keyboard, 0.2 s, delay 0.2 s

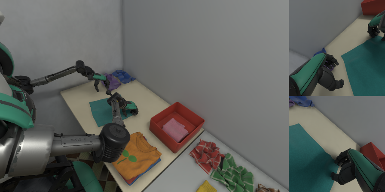R -52 690 646, 2 100 1, 75 -2 66, 30, tips 15 24 124, 21 70 125, 4 68 125, -12 70 122, -28 71 109. L -252 606 792, 2 100 1, -81 2 -58, 51, tips 14 -14 124, 21 -80 125, 4 -81 125, -13 -81 121, -28 -83 110. Base. Camera 707, 5 63 77, 100 -8 0

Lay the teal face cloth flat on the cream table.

R> d13 w4 x17 thumb 0 4 -1 index 1 -2 -1 ring 0 -1 0
